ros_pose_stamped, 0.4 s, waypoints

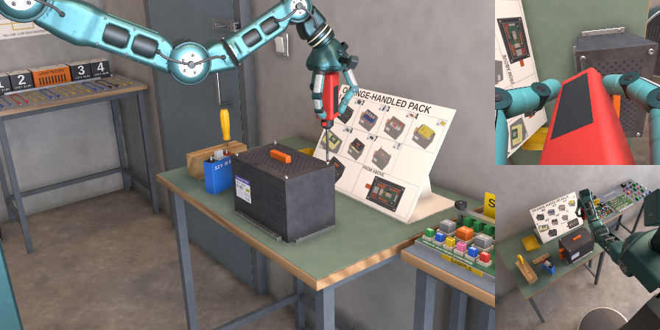R 674 -162 300, 1 0 -100, -85 53 -1, 42, tips 0 -27 151, 31 18 152, -22 13 151. Base. Camera -76 -1143 630, 44 83 -35, 87 -49 -7
pose: {position: {x: 0.6741, y: -0.1619, z: 0.3004}, orientation: {x: -0.484, y: 0.875, z: -0.001, w: 0.005}}
gripper: {position: 0.0422}
thumb: {thumb_x: 0.0000, thumb_y: -0.0269, thumb_z: 0.1511}
index: {index_x: 0.0306, index_y: 0.0177, index_z: 0.1518}
middle: {middle_x: -0.0225, middle_y: 0.0130, middle_z: 0.1507}
base: {forward: 0.0000, left: 0.0000, turn_left: 0.000}

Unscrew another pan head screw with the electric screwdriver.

pose: {position: {x: 0.6731, y: -0.1612, z: 0.3053}, orientation: {x: -0.485, y: 0.875, z: 0.004, w: 0.002}}
gripper: {position: 0.0272}
thumb: {thumb_x: 0.0000, thumb_y: 0.0020, thumb_z: 0.1362}
index: {index_x: -0.0116, index_y: -0.0024, index_z: 0.1276}
middle: {middle_x: 0.0165, middle_y: -0.0010, middle_z: 0.1259}
base: {forward: 0.0002, left: 0.0000, turn_left: 0.000}
